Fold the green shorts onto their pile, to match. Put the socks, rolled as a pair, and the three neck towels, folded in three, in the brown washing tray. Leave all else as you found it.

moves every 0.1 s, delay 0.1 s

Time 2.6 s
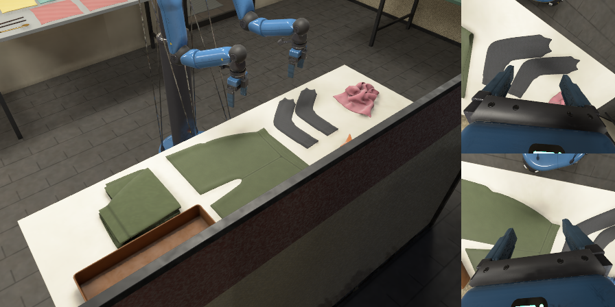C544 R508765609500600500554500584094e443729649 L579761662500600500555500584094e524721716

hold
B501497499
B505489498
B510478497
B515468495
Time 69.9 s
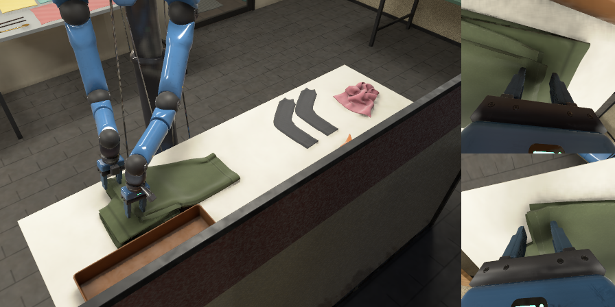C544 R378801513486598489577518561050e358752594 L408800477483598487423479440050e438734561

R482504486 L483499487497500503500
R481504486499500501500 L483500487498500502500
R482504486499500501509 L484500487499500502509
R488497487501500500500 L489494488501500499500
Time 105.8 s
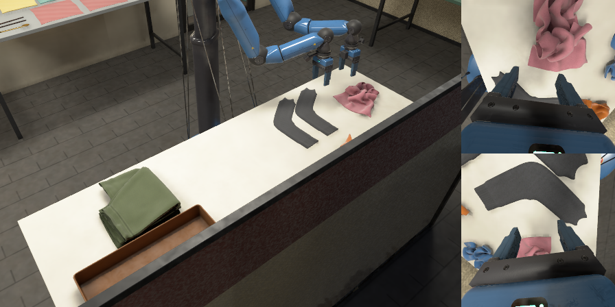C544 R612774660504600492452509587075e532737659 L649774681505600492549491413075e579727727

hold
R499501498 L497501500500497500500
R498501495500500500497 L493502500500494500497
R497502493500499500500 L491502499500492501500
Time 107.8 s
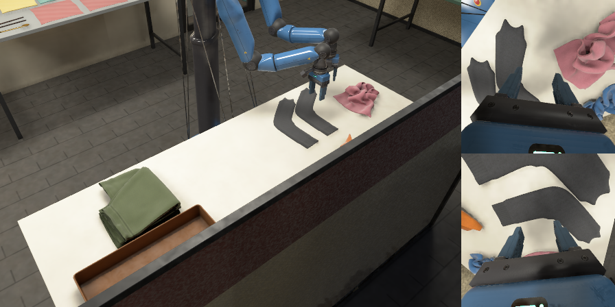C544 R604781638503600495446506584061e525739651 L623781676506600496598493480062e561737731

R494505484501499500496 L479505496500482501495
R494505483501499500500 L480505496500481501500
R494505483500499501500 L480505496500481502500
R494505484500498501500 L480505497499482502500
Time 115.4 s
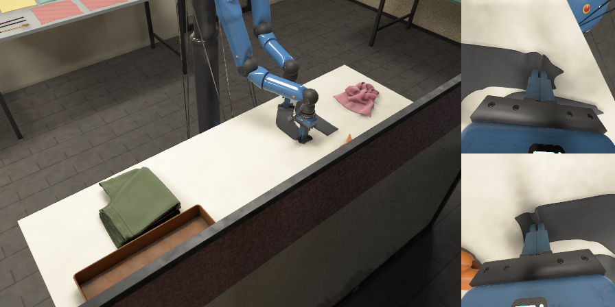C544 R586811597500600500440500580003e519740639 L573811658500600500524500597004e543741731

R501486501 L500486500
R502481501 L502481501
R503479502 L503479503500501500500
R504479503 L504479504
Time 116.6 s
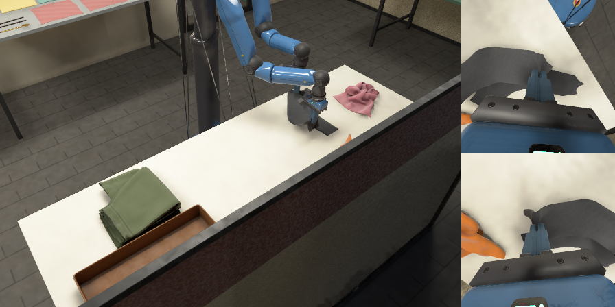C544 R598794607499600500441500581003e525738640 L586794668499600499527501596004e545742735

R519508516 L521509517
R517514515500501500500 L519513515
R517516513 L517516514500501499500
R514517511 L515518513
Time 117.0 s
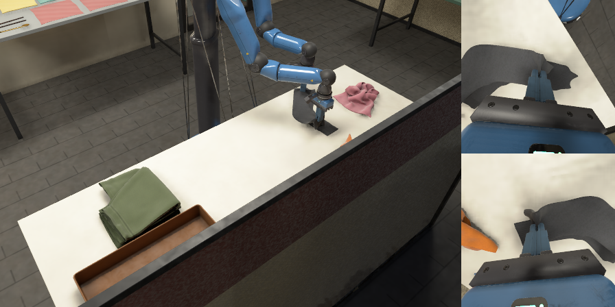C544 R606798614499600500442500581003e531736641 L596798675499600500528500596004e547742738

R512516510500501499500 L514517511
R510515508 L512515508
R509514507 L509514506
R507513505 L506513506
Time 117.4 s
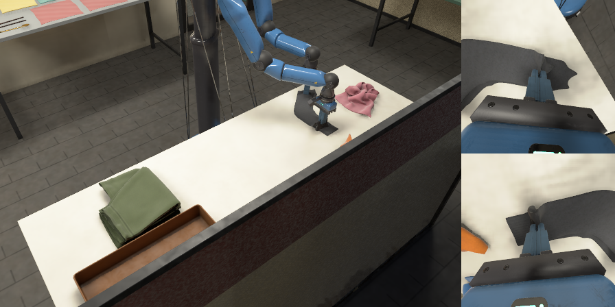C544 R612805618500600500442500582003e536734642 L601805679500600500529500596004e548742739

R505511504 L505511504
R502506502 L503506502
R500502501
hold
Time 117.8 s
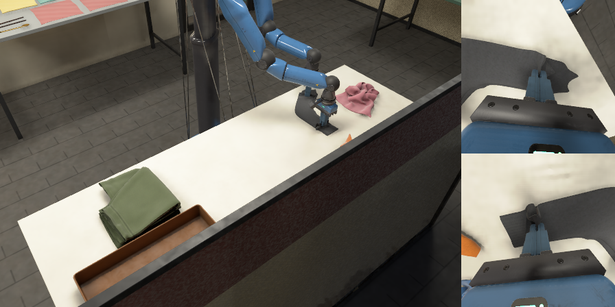C544 R613809619500600500442500582003e539732642 L603809681500600500529500596004e549742739

L499500501
hold
R500502500 L500502500
R500504500500500500515 L500504500500500500509
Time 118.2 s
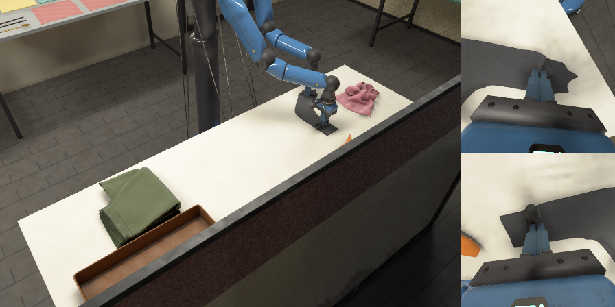C544 R613809619500600500442500582003e539732642 L603809681500600500528500596004e549742739

R502503498500500500510 L501503502
R503501496500500500517 L502501505500500500516
R503500496 L501501505
R503500496500500500525 L501501504500500500508
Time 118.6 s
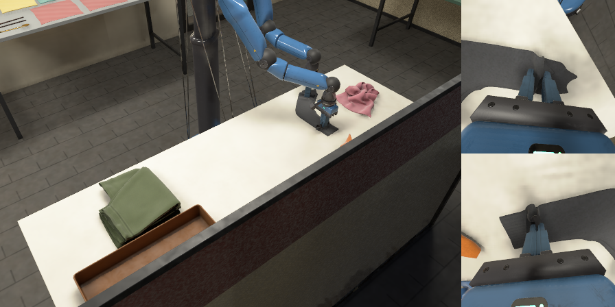C544 R614810618500600500442500582003e540731641 L603810682500600500528500596020e549742739

R502501496 L501501503
R502501497500500500532 L501500503500501500507
R502500497 L501500504
R502500497500500500516 L501500504500500500508
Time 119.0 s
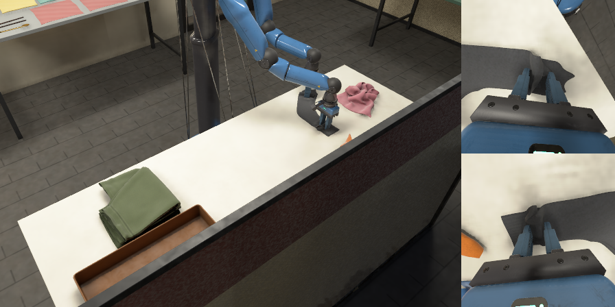C544 R615810617500600500442500582033e542730640 L604810684500600500529500596035e548743740

R502500497 L501500504
R503500498500500500508 L501500503500500500507
R503500498 L501501503
R502500498 L501500503
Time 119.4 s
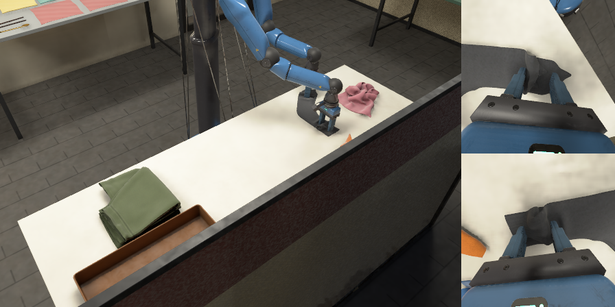C544 R616810616500600500442500582050e543729639 L604810685500600500529500596050e548743741

hold
L500500501
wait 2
R500498499497500498500
R500496499494500495500
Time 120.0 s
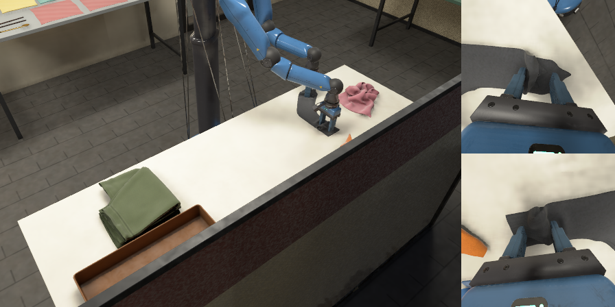C544 R617810615500600500442500582050e544728639 L605810686500600500529500596050e548743741

R500496499492501494500
R501496498492501494500
R505497494493500495500
R509498488495499496500
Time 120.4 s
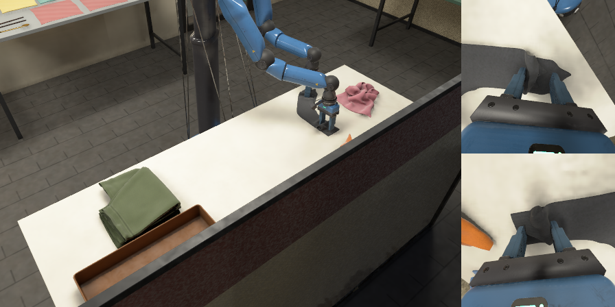C544 R617809615508599489444513581050e538733643 L605810686500600500529500596050e548743741

R516499480497500497500
R521499473498500498500
R519498473
R514495477
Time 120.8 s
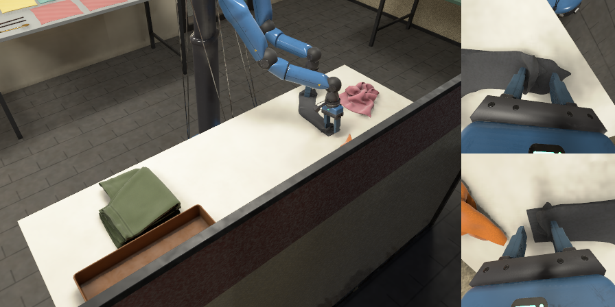C544 R623808607512598484444520580050e543729640 L605810686500600500529500596050e548743741

R506481483
R498467489
R490468492501500501500
R482476493502500502500
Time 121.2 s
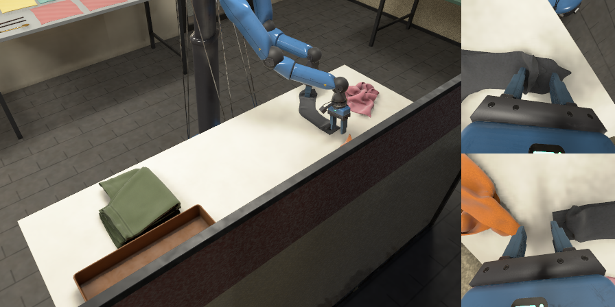C544 R627800599513598484444520580050e546726636 L605811686500600500529500596050e548743741

R473482495502500502500
R464485497503500502500
R455487499503500503500
R450488500503500503500
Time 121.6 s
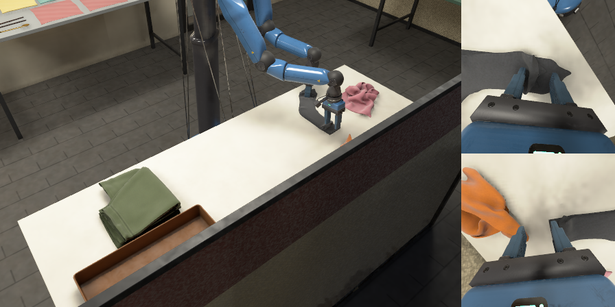C544 R616791596510599487443516581050e536732636 L605811686500600500529500596050e548743741

R448491501504500503500
R448494500503500503500
R451497499502500502500
R455500498502500502505
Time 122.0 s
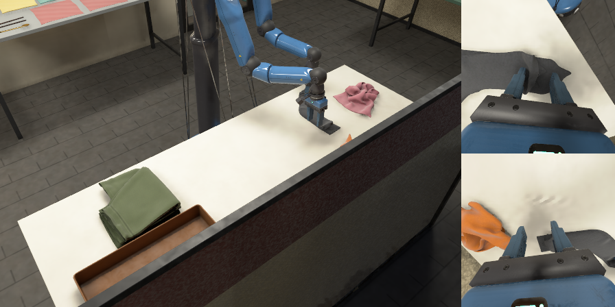C544 R594787596507599492443511581050e521740640 L605810686500600500529500596050e548743741

R457501498
R458500497500500501508
R459500497
R460500497500499501510
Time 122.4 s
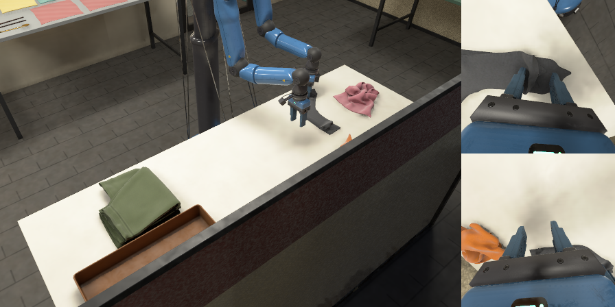C544 R575787595506600493443509581050e508744645 L605810686500600500529500596050e548743741

R461500497
R463500496500499500503
R464501496
R466501497
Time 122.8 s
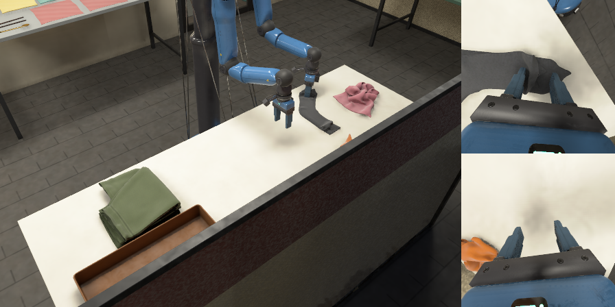C544 R557787593506600493441509581063e498745651 L605810686500600500529500596050e548743741

R467500497
R469499497500499501504
R471500497
R473500497
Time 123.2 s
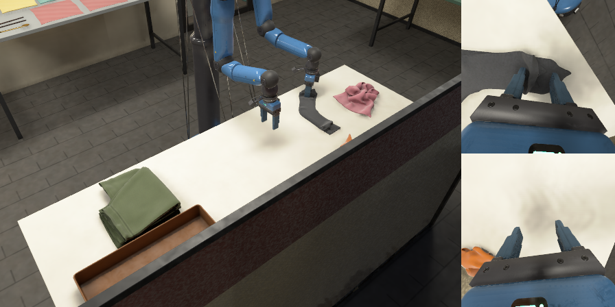C544 R543787592506600494441509580067e492745658 L605810686500600500529500596050e548743741

R476500497
R478500498499500501503
R480500498
R483500499500500500500
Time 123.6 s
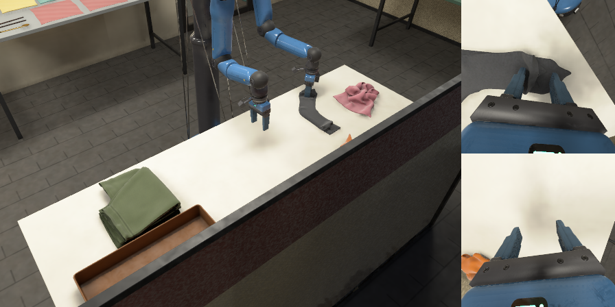C544 R532787591506600493440509580070e490745662 L605810686500600500529500596050e548743741

R490500499
hold
hold
hold
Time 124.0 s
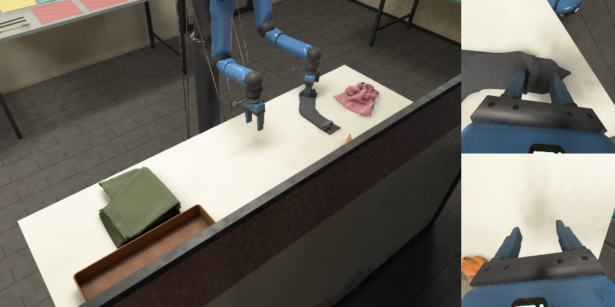C544 R527787590506600493440509580070e489745664 L605810686500600500529500596050e548743741

L500497500
L500494500500499500510
L500494501500498500500
L500496503499497501533
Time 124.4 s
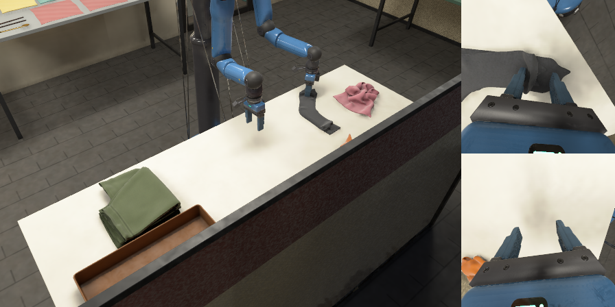C544 R527787590506600493440509580070e489745664 L605809686500600500528500596050e548743741

L500499508498495501500
L501501511498493500537
L501504508498494500500
L500506503
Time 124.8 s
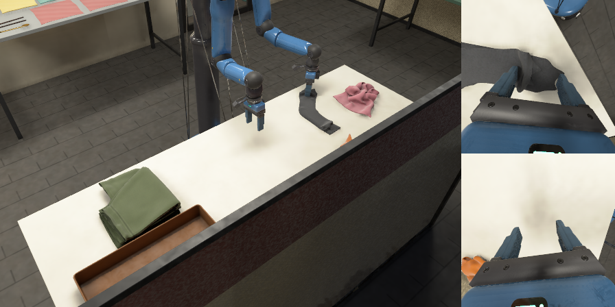C544 R527787590506600493440509580070e489745664 L605809689499600497520503598087e546743744

L499507501500499500500
L500506500
L500504500
hold
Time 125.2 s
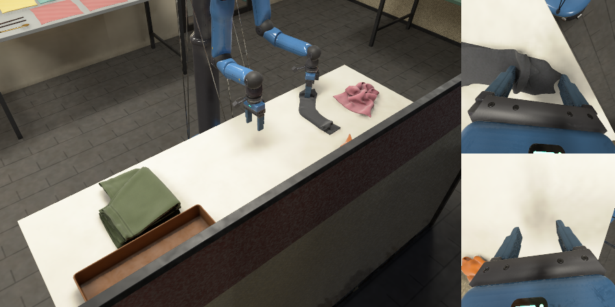C544 R527787590506600493440509580070e489745664 L605811690499600497519503598088e546744744

hold
L500503498499500501494
L499503497499500501487
L499503496
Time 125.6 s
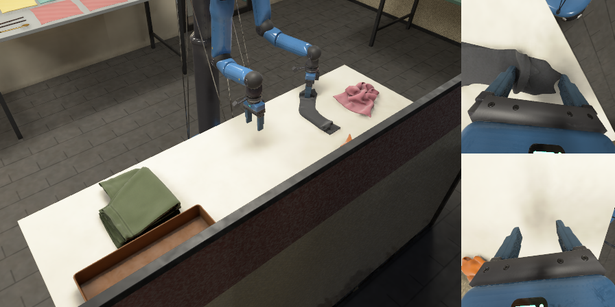C544 R527787590506600493440509580070e489745664 L605811689499600496518504598088e546743744

L498503496499500500480
L498503496
L498503496499500500490
L499503496
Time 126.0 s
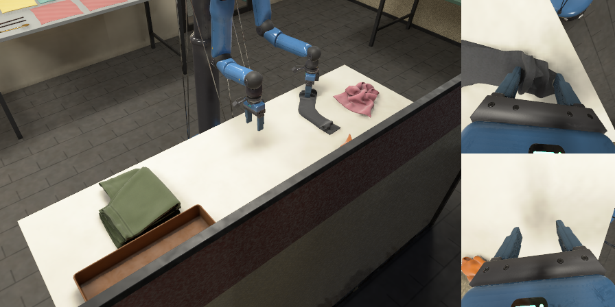C544 R527787590506600493440509580070e489745664 L604811687499600496518504598062e546743744

L499503497499500501494
L498503496
L498503496499500500493
L499503496
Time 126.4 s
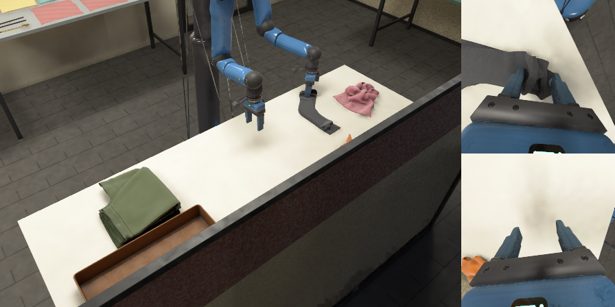C544 R527787590506600493440509580070e489745664 L604811686499600495518505598049e547743743

L499503496499500500493
L499503496498500501500
L499503496498500501493
L499503496
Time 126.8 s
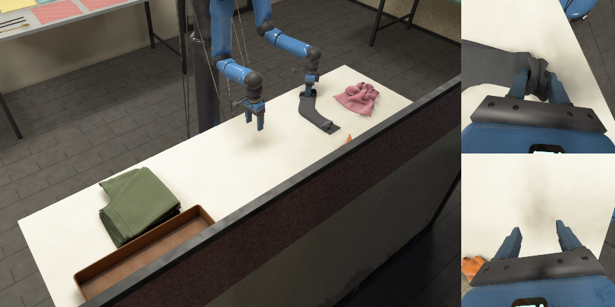C544 R527787590506600493440509580070e489745664 L604811684498600493518507598035e547743743

L499503496498501500494
L499503496
L498503496498500501493
L498503496497500501500
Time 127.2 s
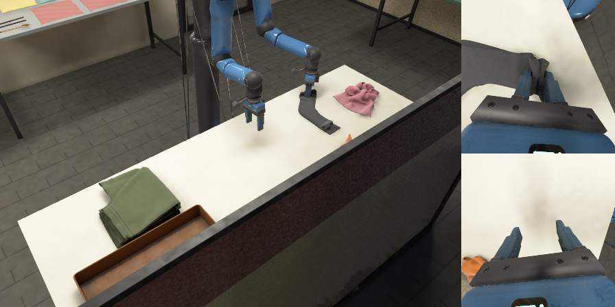C544 R527787590506600493440509580070e489745664 L604811683498600491519509598023e547743742

L499503496497500501493
L499503496
L499502496499500500497
hold
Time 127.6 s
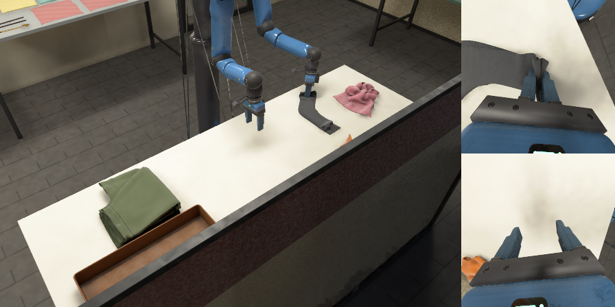C544 R527787590506600493440509580070e489745664 L603811681497599488519512598013e547743742

L500502499500500500500
hold
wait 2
L499501499504500499500
L499500499508500499500
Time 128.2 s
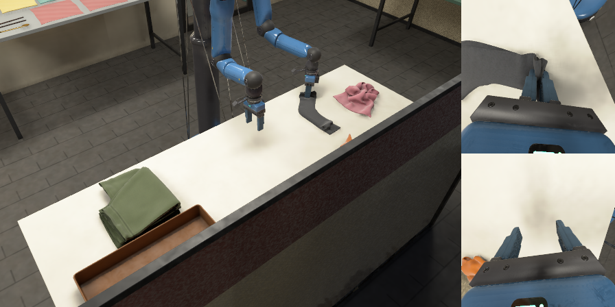C544 R527787590506600493440509580070e489745664 L603811681498599489518511598013e547743742

L500498498510500498500
L500497499512500497500
L499496498514500497500
L499496498516500497500
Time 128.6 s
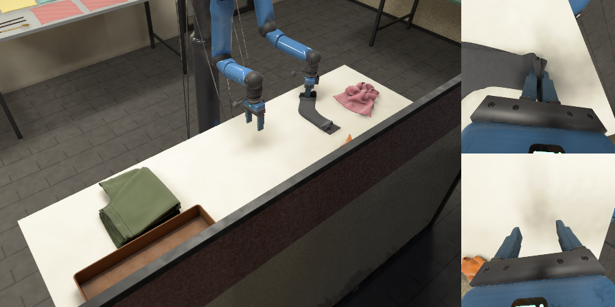C544 R527787590505600493440509580070e489745664 L603810680501600506518494598012e549742737

L500496498517500497500
L500497498517500497500
L500497497517500497500
L500497497517500497500
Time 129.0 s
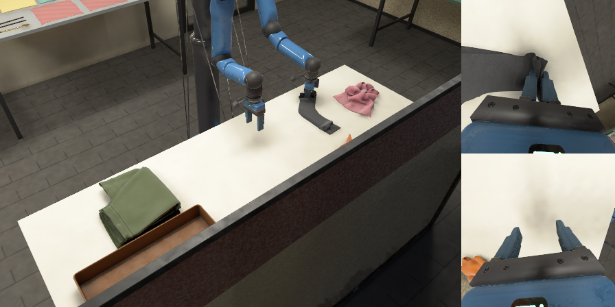C544 R527787590505600493440509580070e489745664 L603809679506595531518469593012e554738727

L499498496517500497500
L499499496516500497500
L499498497514500497500
L499499497513500498500
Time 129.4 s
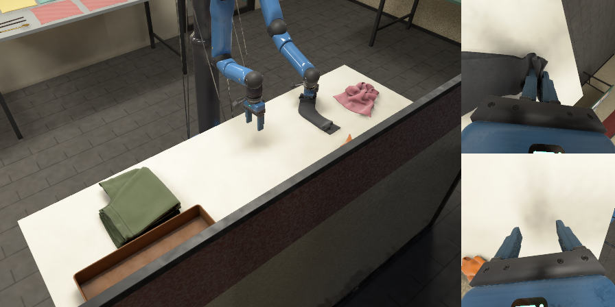C544 R527787590505600493440509580070e489745664 L603808678510584553515446582012e559730712

L500500497510500498500
L499499498506500499500
hold
L499500501
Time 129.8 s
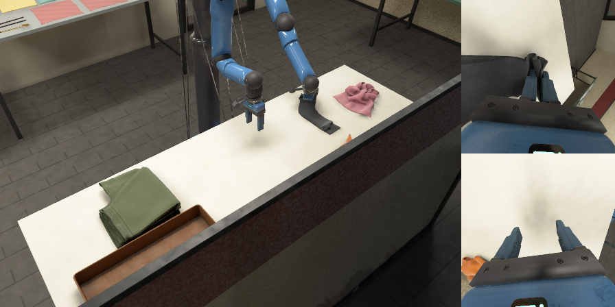C544 R527787590505600493440509580070e489745664 L602808676512576564514435575012e565714696

hold
hold
hold
hold
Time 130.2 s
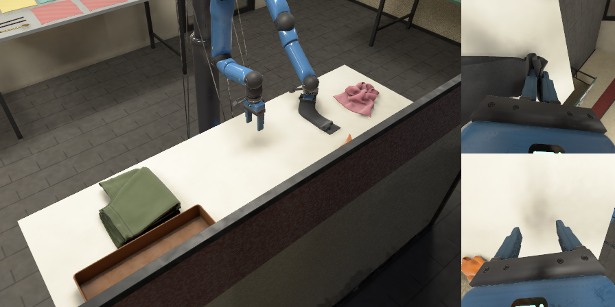C544 R527787590506600493440509580070e489745664 L602808677512576564514435575012e566713695

L500499501501500500503
L500499502501501500507
L501499502
L501498502501500499512
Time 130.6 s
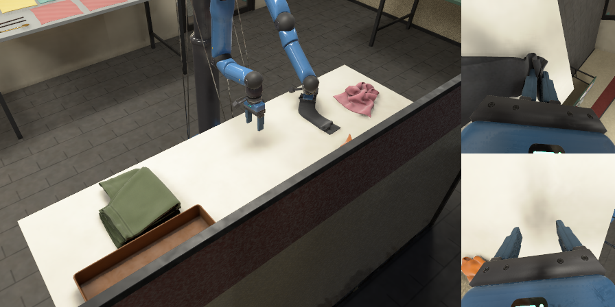C544 R527787590506600493440509580070e489745664 L602808677512576564515435574015e566714695

L500497502
L500497501501500500500
L500496499
L500494495
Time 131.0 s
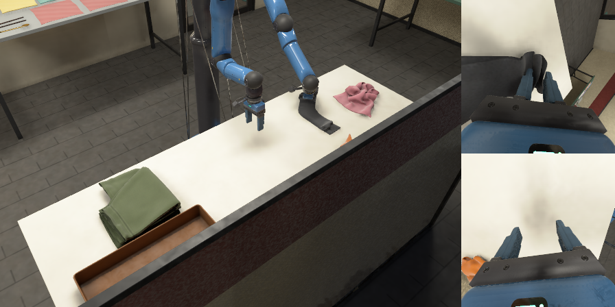C544 R527787590506600493440509580070e489745664 L603806678513575565514433573024e564716697

L498491491
L497488487499500500500
L496485486498500500500
L497485488497500501508
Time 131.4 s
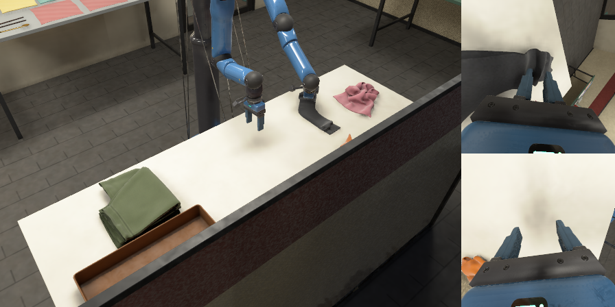C544 R527787590506600493440509580070e489745664 L602802673513575564514434574024e564715695

L499488492494500501500
L500490497491500502500
L499491501489500502516
L499489502486500503500
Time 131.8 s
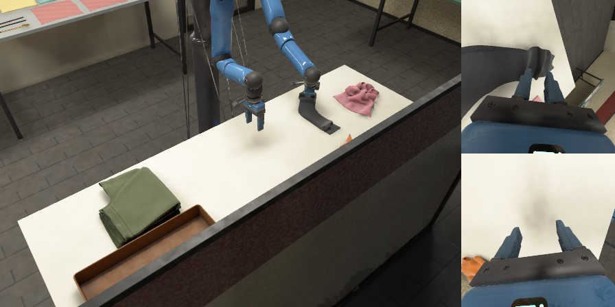C544 R527787590506600493440509580070e489745664 L601797670511582556516443581035e560724703

L499488502483500504508
L500488502482500503500
L502490503483501503504
L505493506486505503500
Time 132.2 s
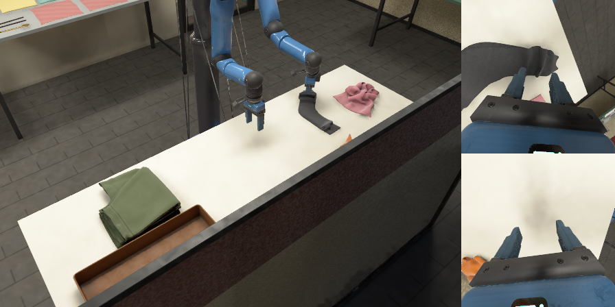C544 R527787590506600493440509580070e489745664 L601791670507594533518466592053e556734718

L508495509490509502504
L513496514493511501500
L517496519494511501500
L521496523494511501500
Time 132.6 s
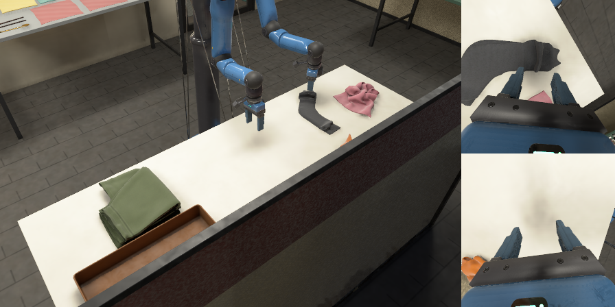C544 R527787590506600493440509580070e489745664 L606789675508598518532481593057e553738728

L523497527494511501505
L526498529495511501500
L528497530495511501503
L528498532495510501500
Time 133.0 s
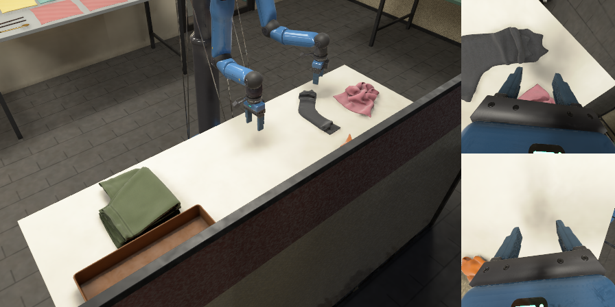C544 R527787590506600493440509580070e489745664 L616788687508599508548490587065e554741736

L528498532496509500500
L528498531496508500500
L528499530496508500504
L526499529497508500500
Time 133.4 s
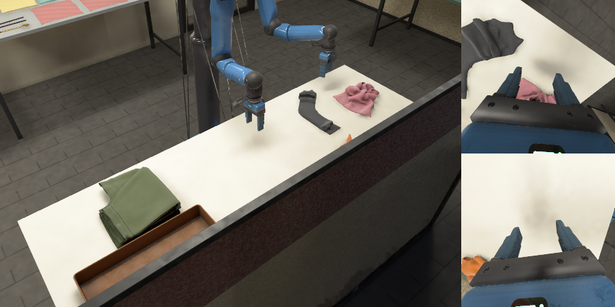C544 R527787590506600493440509580070e489745664 L629787701507600499559496580069e556741741

L524499527497507501500
L522499524497505501500
L518500520498504500500
L510500511
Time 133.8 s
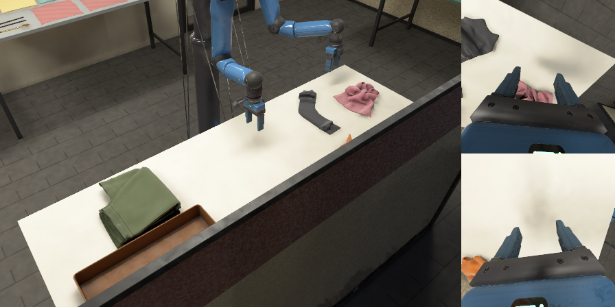C544 R527787590506600493440509580070e489745664 L639787712505600494567501574069e561740744

L503499503500501499500
hold
L499500500500500500500
R501500502
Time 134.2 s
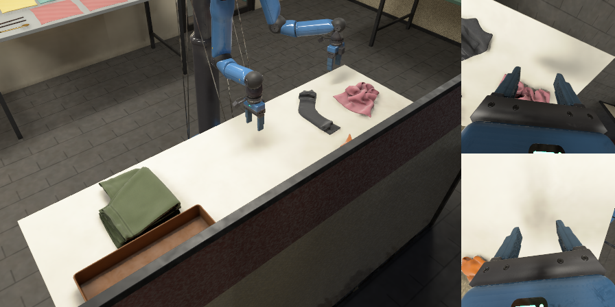C544 R527787590506600493440509580070e489745664 L641787714506600493568501573069e563740745

R506500508499502500500
R512501514498504500500
R517502519498505500500
R520502522498506499500
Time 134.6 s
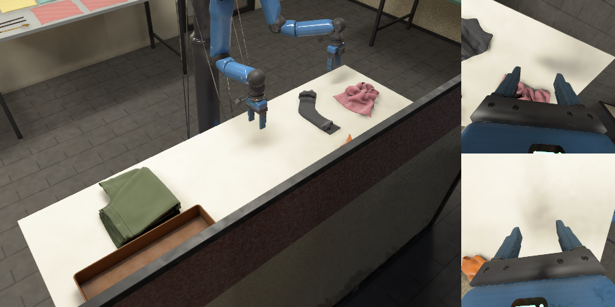C544 R531787595505599491444510582070e487744666 L641787714506600493568501573069e563740745

R522502525498506499500
R524503528498507499500
R526503530498508499500
R528503532498509499500
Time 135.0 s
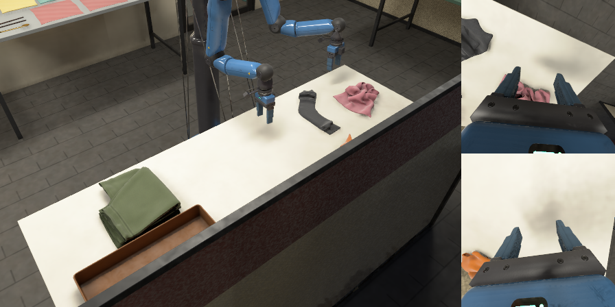C544 R541788606504599487452513587070e482744668 L641787714506600493568501573069e563740745

R531504534498509499500
R532504536497509498500
R533503537497510498500
R534504538498510499500
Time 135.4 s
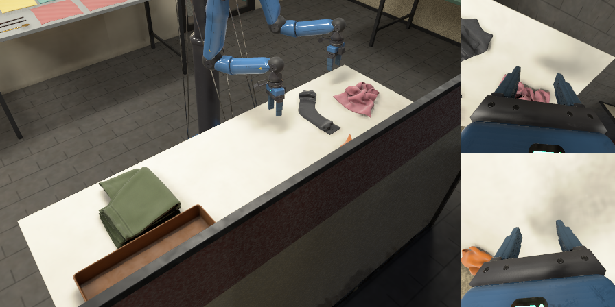C544 R554790621504598481465519592070e479744662 L641787714506600493568501573069e563740745

R535504539498510499500
R534504540497510499500
R534504539497510499500
R534503539498510499500
